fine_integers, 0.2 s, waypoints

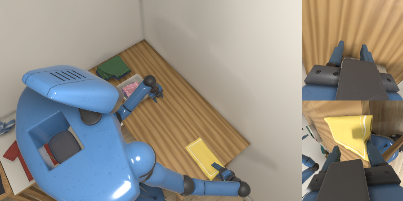R 492 -350 842, 5 77 -63, -4 -63 -78, 68. L 503 231 915, 20 -7 -98, -98 -1 -20, 44. Base. Camera -26 -515 2378, 28 44 -85, 80 -60 -5
49236,-34977,84166,-22529,638,-323,6823,50277,23065,91518,-21520,21383,-2952,4419,0,0,0

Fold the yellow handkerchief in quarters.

49210,-35426,83633,-22536,637,-326,2823,50280,23059,91519,-21520,21382,-2951,4419,-3,-5,-4
